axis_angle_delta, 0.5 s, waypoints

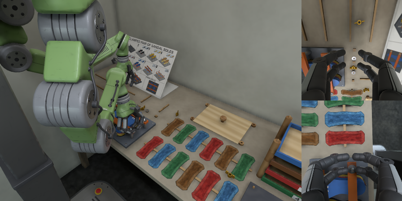R 283 -127 73, -1 -35 -94, -100 0 1, 5, tips 18 -12 128, 18 9 127, -18 16 130, -18 -16 130. L 471 133 124, 0 0 -100, 100 0 0, 29, tips 19 22 146, 18 -23 147, -18 -23 147, -18 23 146. Base. Camera -137 -621 709, 59 55 -59, 67 -74 -1

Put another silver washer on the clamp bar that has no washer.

right position: 0.0 0.0 -0.4; rotation: 0.40 -0.91 0.12 0.1; gripper: 0.5; thumb: 0.0 0.0 0.1; index: 0.0 0.0 0.0; middle: 0.0 -0.7 -0.4; ring: 0.0 0.7 -0.3
left position: 0.0 0.0 0.0; thumb: 0.0 0.0 0.0; index: 0.0 0.0 0.0; middle: 0.0 0.0 0.0; ring: 0.0 0.0 0.0
base: 0.0 0.0 0.0
